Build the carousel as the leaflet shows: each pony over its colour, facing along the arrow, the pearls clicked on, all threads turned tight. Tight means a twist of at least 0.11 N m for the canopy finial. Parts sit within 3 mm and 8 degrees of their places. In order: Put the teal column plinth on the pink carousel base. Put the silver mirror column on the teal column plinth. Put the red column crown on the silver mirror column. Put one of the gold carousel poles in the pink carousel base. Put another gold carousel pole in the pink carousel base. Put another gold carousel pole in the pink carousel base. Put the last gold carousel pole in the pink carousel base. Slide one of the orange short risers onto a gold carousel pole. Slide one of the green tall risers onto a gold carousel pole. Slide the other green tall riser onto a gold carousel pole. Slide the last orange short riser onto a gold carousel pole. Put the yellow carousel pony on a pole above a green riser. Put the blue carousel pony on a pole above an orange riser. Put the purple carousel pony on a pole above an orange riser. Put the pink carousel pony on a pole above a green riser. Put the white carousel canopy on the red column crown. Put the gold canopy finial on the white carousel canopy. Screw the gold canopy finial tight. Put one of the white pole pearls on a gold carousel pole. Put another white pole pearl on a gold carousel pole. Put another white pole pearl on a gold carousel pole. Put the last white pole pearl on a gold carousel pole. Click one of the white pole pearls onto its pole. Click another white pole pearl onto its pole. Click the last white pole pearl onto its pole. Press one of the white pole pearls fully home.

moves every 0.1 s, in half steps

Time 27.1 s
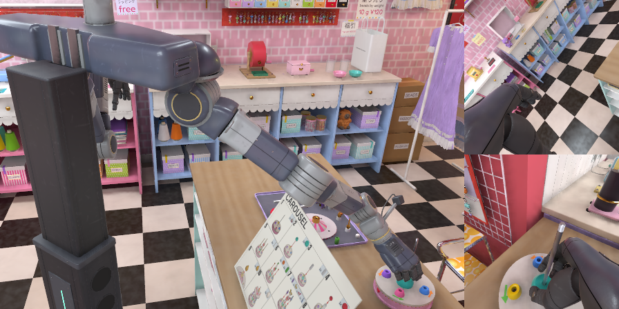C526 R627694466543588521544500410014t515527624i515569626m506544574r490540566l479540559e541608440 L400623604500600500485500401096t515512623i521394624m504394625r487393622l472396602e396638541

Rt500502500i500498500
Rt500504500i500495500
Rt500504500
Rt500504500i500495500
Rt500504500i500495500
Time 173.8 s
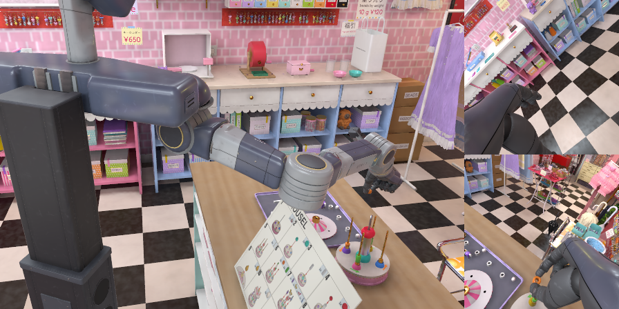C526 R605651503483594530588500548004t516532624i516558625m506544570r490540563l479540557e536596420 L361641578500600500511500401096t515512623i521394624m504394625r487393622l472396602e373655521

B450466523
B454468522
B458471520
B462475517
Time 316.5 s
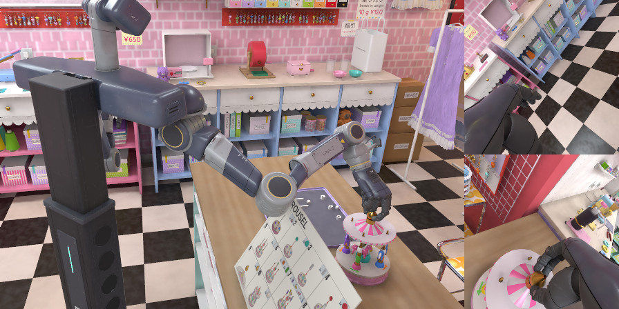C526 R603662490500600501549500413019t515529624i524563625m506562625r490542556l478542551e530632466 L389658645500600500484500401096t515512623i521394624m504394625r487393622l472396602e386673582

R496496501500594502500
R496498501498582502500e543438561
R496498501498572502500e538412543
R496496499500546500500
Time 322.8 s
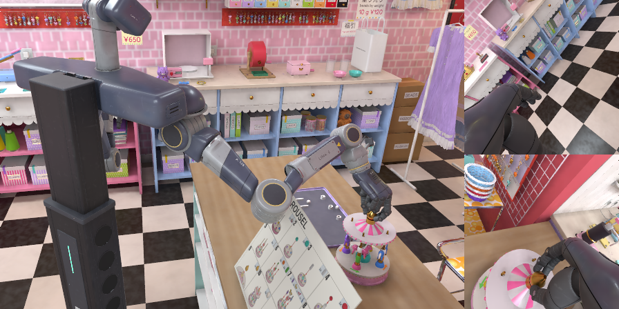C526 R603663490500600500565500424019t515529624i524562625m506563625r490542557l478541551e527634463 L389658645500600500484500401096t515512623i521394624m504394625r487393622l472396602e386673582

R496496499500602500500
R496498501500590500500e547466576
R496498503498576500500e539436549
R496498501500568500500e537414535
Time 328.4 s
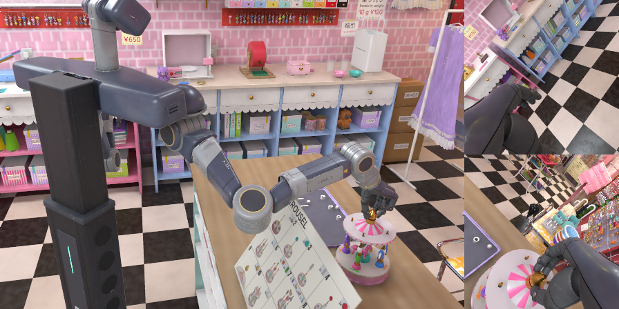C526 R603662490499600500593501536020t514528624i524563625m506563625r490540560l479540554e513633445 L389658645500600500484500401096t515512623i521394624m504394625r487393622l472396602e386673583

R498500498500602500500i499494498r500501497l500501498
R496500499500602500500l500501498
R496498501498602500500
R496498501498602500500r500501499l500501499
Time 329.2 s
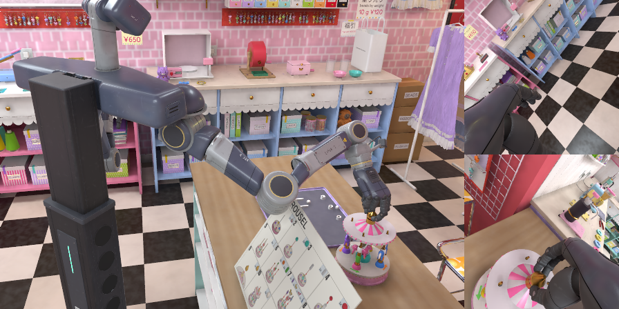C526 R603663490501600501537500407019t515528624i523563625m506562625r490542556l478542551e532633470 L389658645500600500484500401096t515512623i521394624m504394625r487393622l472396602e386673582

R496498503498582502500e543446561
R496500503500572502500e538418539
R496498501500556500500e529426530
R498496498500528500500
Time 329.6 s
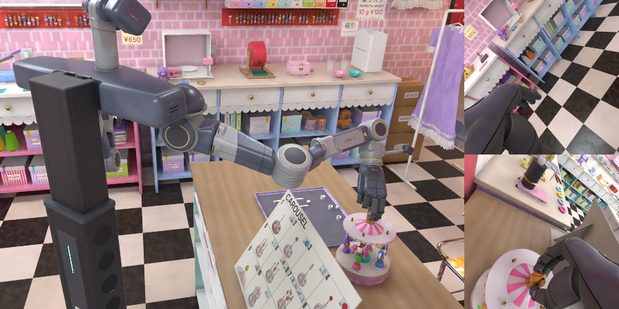C526 R603663490500600500484500401019t515528624i523563625m506562625r490543556l478542551e539619480 L389658645500600500484500401096t515512623i521394624m504394625r487393622l472396602e386673582

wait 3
Rt500505499i500497499m500497499
Rt500501500i500499500m500499500
Rt500499500i500501500m500501500
Rt500497500i500503500m500503500
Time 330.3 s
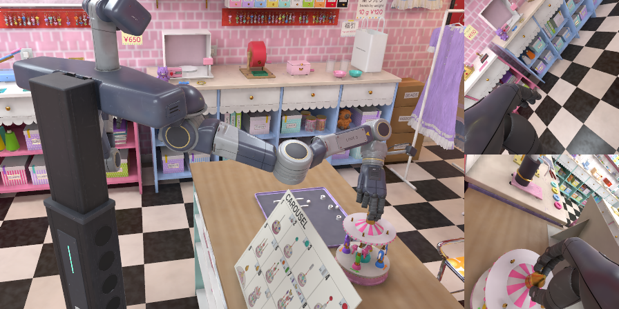C526 R603662490500600500481500402022t515527624i524564625m506563625r490543556l478542551e540618481 L389658645500600500484500401096t515512623i521394624m504394625r487393622l472396602e386673583

R496498501t500496500i500504500m500504500
Rt500494500i500506500m500508500r500499502l500499501
Rt500497500i500505500r500500504l501498503
Rr500499504l501498506
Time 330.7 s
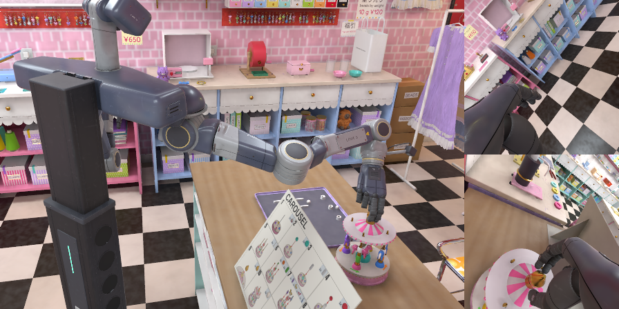C526 R603662490500600500481500402034t515522624i524570625m506571625r490542559l478540553e540618481 L389658645500600500484500401096t515512623i521394624m504394625r487393622l472396602e386673583

Ri500502500r500498507l500500504
Rl500500503
R498498498500482500500r500499504l500500502
R498498498500444500500
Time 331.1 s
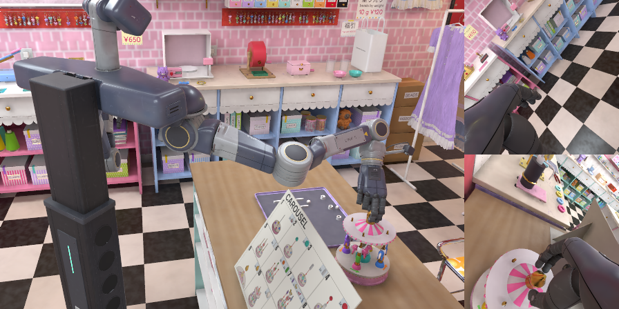C526 R603663490500600500493500400035t515522624i524572625m506572625r490540565l478540558e539618479 L389658645500600499484500401096t515512623i521394624m504394625r487393622l472396602e386673582

R498498498500414500500r500500501e468510418
R496498499502402500500l501500501
R496498499502400500500
R496498501500398500500e446506417
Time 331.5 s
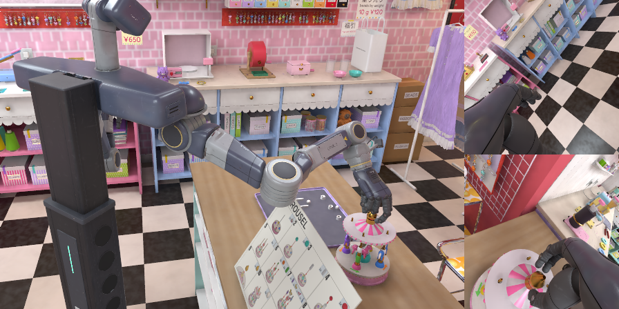C526 R603663490500600500562500422035t515522624i524572625m506572625r490540566l479540559e530621460 L389658645500600500484500401096t515512623i521394624m504394625r487393622l472396602e386673583

R496498503500398500500l500499501
R496498501502400500500e440506432
R498498500502400500500
R498496498500404500500
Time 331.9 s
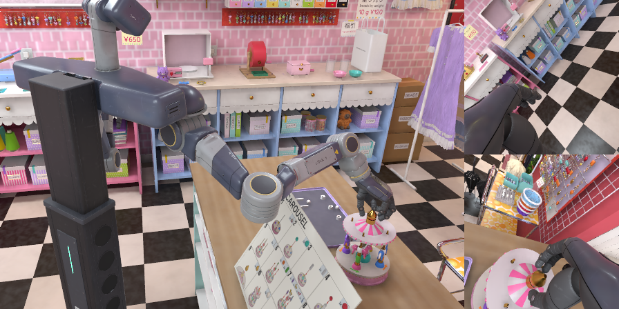C526 R603663490499600500599501488035t515522624i524572625m506572625r490540566l478539560e518623445 L389658645500600500484500401096t515512623i521394624m504394625r487393622l472396602e386673583

R498496498502408500500e465494469
R500498500502412500500
R500496498502414498500
R500498498502414500500
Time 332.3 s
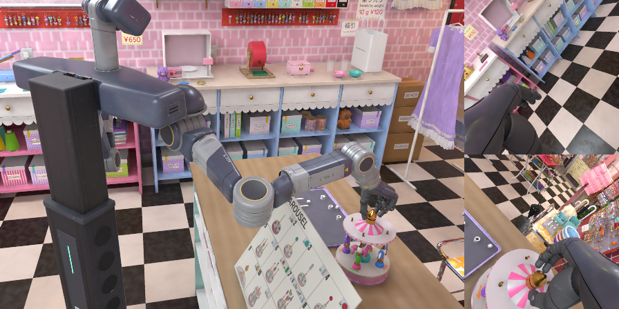C526 R603662490500600500585500552035t515522624i524572625m506572625r490540566l478539560e513623441 L389658645500600500484500401096t515512623i521394624m504394625r487393622l472396602e386673583

R500498498500412500500e528502524
R498498500502428498500
R496496503502464498500
hold
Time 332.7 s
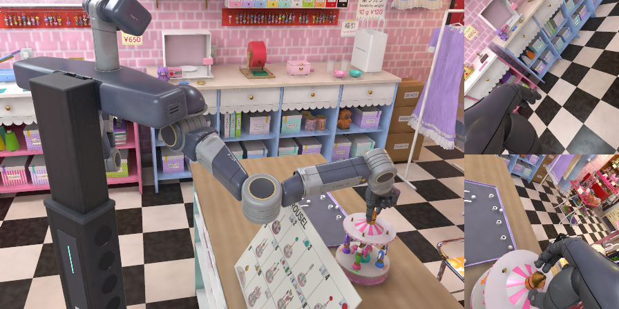C526 R603663491500600500557500582035t515522624i524572625m506572625r490540566l478539560e518624445 L390658645500600500484500401096t515512623i521394624m504394625r487393622l472396602e386673583

hold
R498498498500500500500
hold
hold
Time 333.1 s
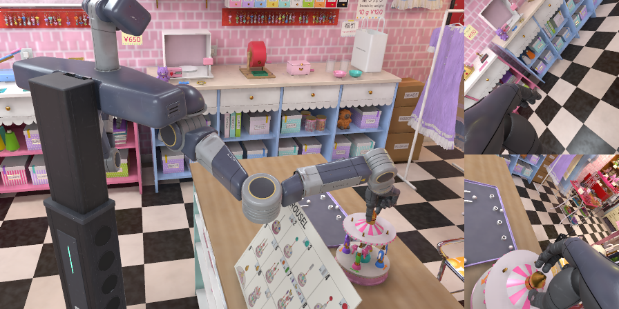C526 R603663490500600500557500582035t515522624i524572625m506572625r490540566l478539560e518624445 L389658645500600500484500401096t515512623i521394624m504394625r487393622l472396602e386673583

Rt500505500i500495500m500495500
hold
R496496499t500505500i500495500m500495500
Rt500504500i500495500m500495500
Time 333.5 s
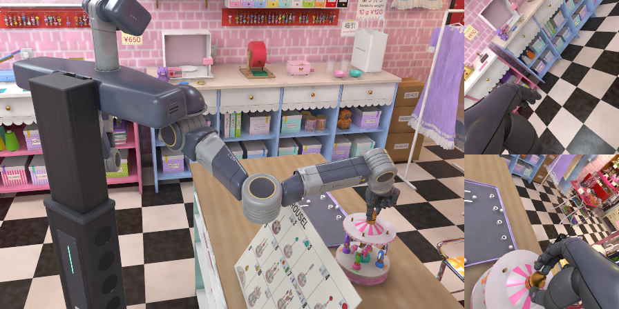C526 R603662490500600500557500582025t515527624i524566625m506567625r490540566l478539560e518624445 L389658645500600500484500401096t515512623i521394624m504394625r487393622l472396602e386673583

Rt500504500i500495500m500495500
Rt500499500i500495500m500495500
Rt500499500i500495500m500500499
Rt500504499i500499500m500498499
Rt501510498i499499499m500497499r500501498l501500498
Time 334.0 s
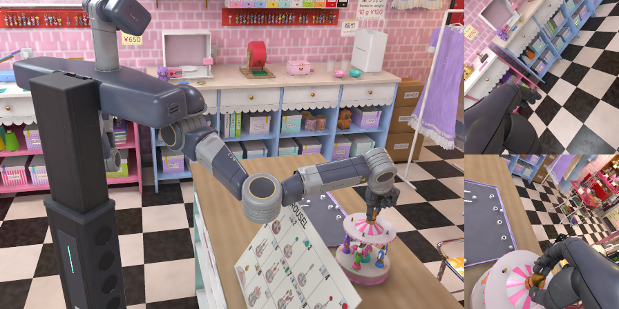C526 R603662490500600500557500582021t515527624i524562626m506564625r490540566l478539560e518624445 L389658645500600500484500401096t515512623i521394624m504394625r487393622l472396602e386673583

Rt501511498i499498499m500496499r500500497
R498498498500518500500t501509498l501501497
R498500500498554500500i499496499m500495498r500500497
R496500501498582500500t500508498r500500497l501501497e472534490
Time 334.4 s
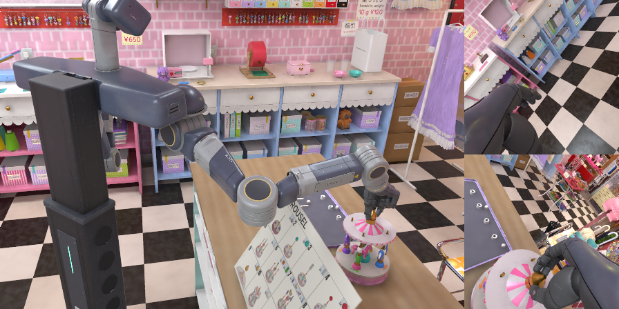C526 R603662490500600499577501564019t515529624i524563626m506564625r490540562l479540556e515624443 L389658645500600500484500401096t515512623i521394624m504394625r487393622l472396602e386673583

R496500501500592500500r500500497e482568515
R498500500502598500500t501510498i500495499m500494498r500500497l500500498e498580541
R498500498500600500500t502511497i500494498r500501497l500500498e515556548
R498500498498602500500m500493498l500500498
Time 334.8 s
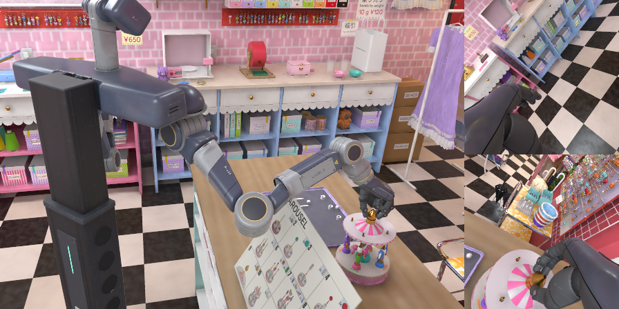C526 R603662490500600500600500495019t515529624i524562625m507564625r490540559l479540553e514638450 L389658645500600500484500401096t515512623i521394624m504394625r487393622l472396602e386673582

R498500498498604500500i499495498r500501498l500501498
R498498498500602500500r500501498e554488553
R496498499500602502500e561470556
R496498499500602502500
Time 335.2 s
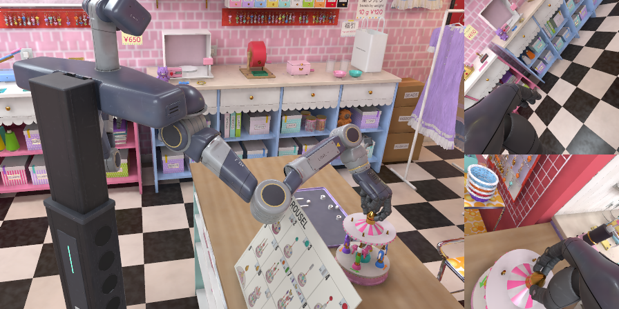C526 R603662490500600501567501426019t516529624i524562625m507564626r490541557l478541552e525636461 L389658645500600500484500401096t515512623i521394624m504394625r487393622l472396602e386673583

R498498500498602500500r500501499l500501499e556472579
R496498501498600500500
R496498501500586500500e542458567
R496500501500572500500e538426539
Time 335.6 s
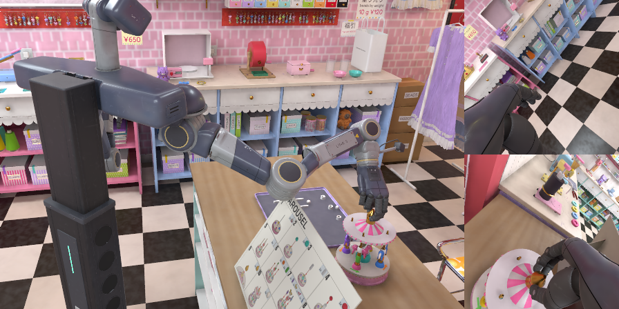C526 R603663490500600500503500400019t516530624i524562625m507564626r490542556l478542551e536629477 L390658645500600500484500401096t515512623i521394624m504394625r487393622l472396602e386673582

R496498501500560500500e531422530
R496498499500536500500
Re505484507
hold
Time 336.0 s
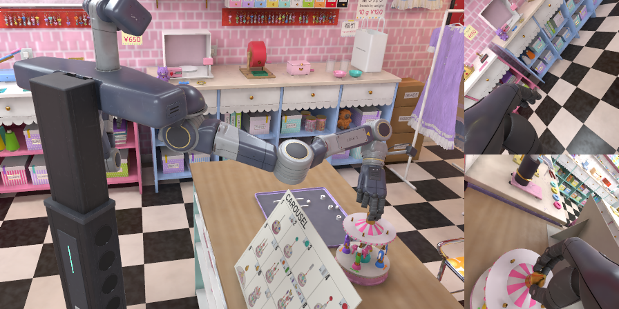C526 R603663490500600500481499402019t516529624i524562625m507564626r490542556l478542551e540618481 L389658645500600500484500401096t515512623i521394624m504394625r487393622l472396602e386673583

hold
Rt500508498i499496499m499495498
Rt500502500i500499500m500499500
Rt500499500i500501500m500501500
Rt500498500i500502500m500502500
Rt500497500i500504500m500503500
Rt500496500i500505500m500505500r500500501
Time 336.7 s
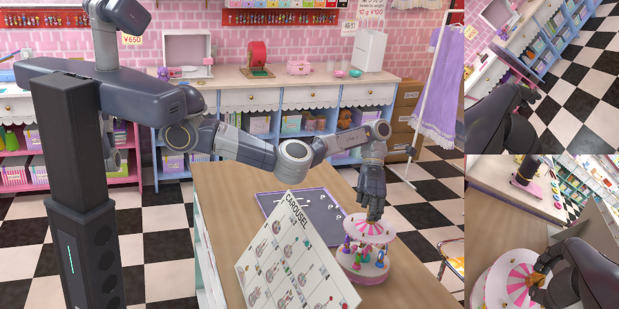C526 R603663490499600500481500402024t516527624i524565625m506566626r490542556l478542551e540618481 L389658645500600500484500401096t515512623i521394624m504394625r487393622l472396602e386673583

Rt499495500i500507500m500506500r500498503l500499501
Rr500498506l501498505
Ri499503500r500499504l500498504
Rr500500503l501499506
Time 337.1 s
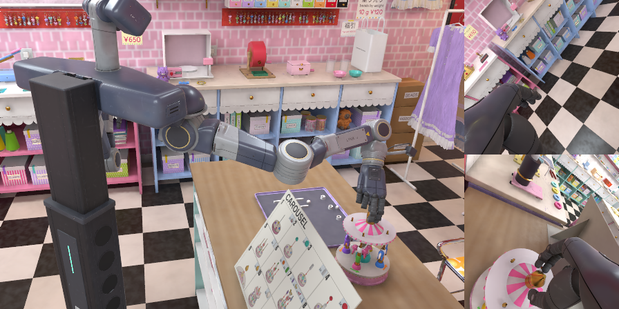C526 R603663490499600500481500402035t515522624i524572625m506572626r490540561l478540555e540618481 L389658645500600500484500401096t515512623i521394624m504394625r487393622l472396602e386673583

R498496500500492498500r500500502
R498496498500456498500l501499504
R498498498500420500500r500500502l500500502
R496498499500404500500r500500502l500500501e461512413
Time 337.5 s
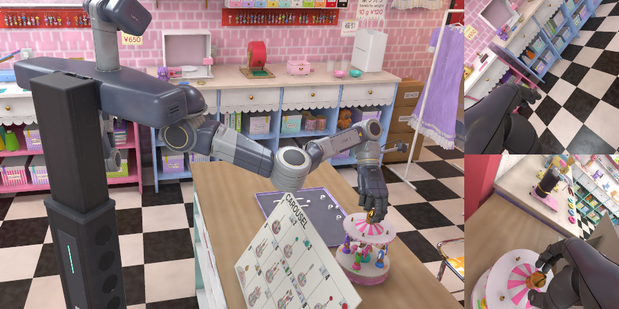C526 R603663490500600500514500401035t515522624i524572625m506572626r490540563l479539559e536620471 L389658645500600499484499401096t515512623i521394624m504394625r487393622l472396602e386673583

R496498499502400500500r500500502
R496498501502398500500r500500502e447506415
R496498501500398500500
R496498501500400500500e439506430
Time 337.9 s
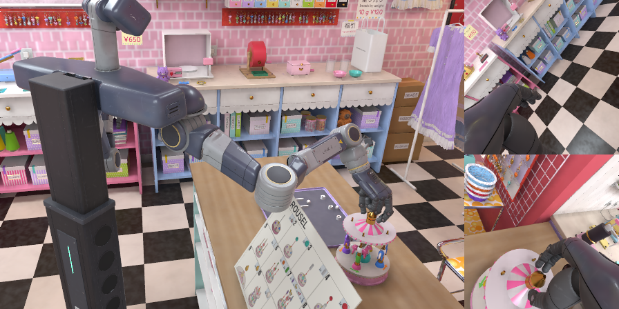C526 R603663490500600500579500439035t515522624i524572625m506572626r490540566l479539559e525622452 L389658645500600500484500401096t515512623i521394624m504394625r487393622l472396602e386673583

R498498500502400500500
R498498500502402500500e447510453
R498496498502406500500e461498465
R500496498502410500500e475494477
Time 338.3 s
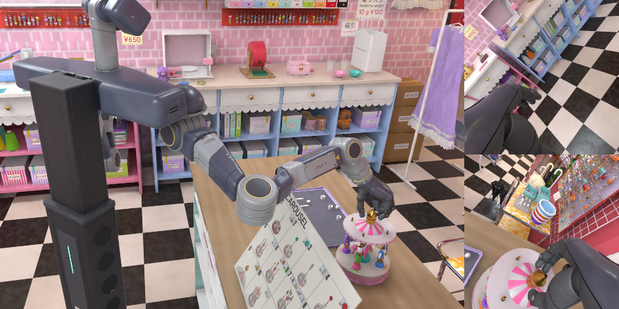C526 R603663490499600500600501509035t515522624i524572625m506572626r490540566l479539559e514623442 L389658645500600500484500401096t515512623i521394624m504394625r487393622l472396602e386673582

R500496498502414498500
R500496498502416498500
R500498500500414500500
R498498500500420500500e535498529
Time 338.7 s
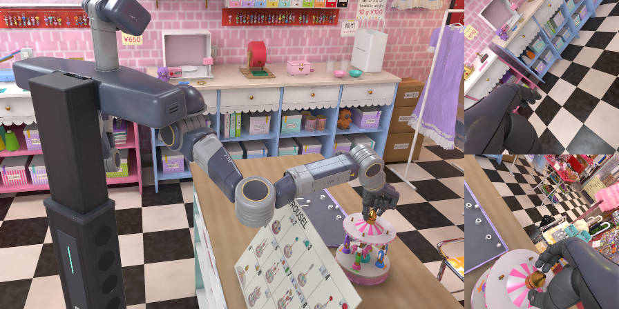C526 R603662490499600500573501568035t515522624i524572625m506572626r490540566l479539559e515624443 L389658645500600500484500401096t515512623i521394624m504394625r487393622l472396602e386673583

R496500501502452498500
R498500498500484498500
hold
hold
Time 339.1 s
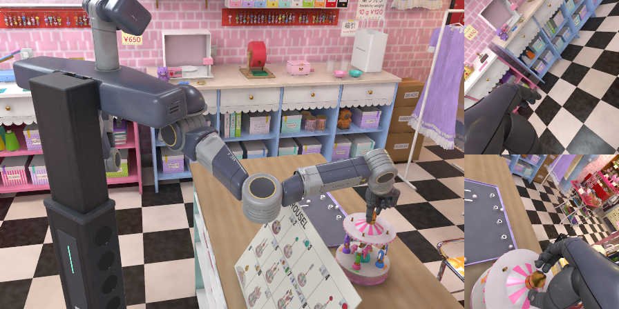C526 R603663490500600500557500582035t515522624i524572625m506572626r490540566l479539559e518624445 L389658645500600500484500401096t515512623i521394624m504394625r487393622l472396602e386673582

R496498501
hold
Rt500505500i500495500m500494500
hold
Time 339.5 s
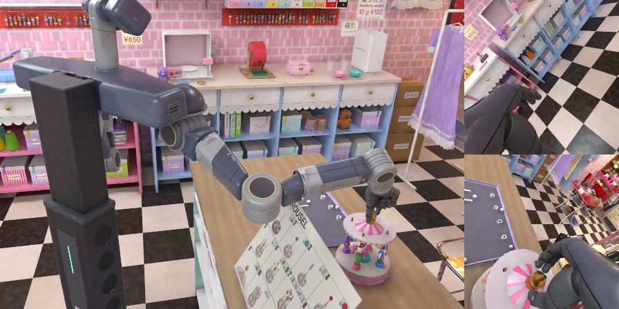C526 R603663490500600500557500582033t515523624i524571625m506571626r490540566l479539559e518624445 L389658645500600500484500401096t515512623i521394624m504394625r487393622l472396602e386673582

Rt500505500i500495500m500494500
Rt500504500i500495500m500494499
Rt500504500i500495500m500494500
Rt500499500i500495500m500494500
